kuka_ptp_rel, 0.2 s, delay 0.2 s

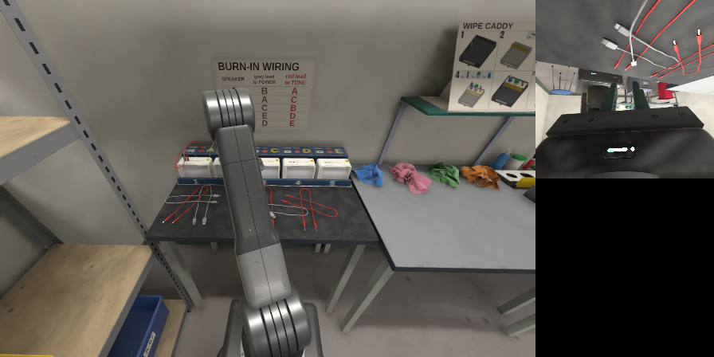R joints -22 50 69 -9 106 -11, 502 73 100, -59 -40 -70, 56 -83 0, 26. Torso joints 368. Base. Head 3 38. Camera -82 5 623, 79 4 -62, 5 -100 0

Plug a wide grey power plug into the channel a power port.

PTP_REL {A1 0.04, A2 2.28, A3 -0.12, A4 -1.08, A5 -0.28, A6 -0.55}
